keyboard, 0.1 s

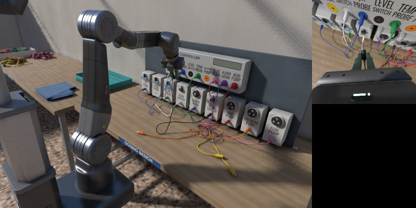R 107 347 1088, 19 88 43, 92 0 -40, 13. Base. Camera 615, 1 43 90, 100 -1 0

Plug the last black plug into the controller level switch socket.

> d14 f2 w10 i1 e5 x13
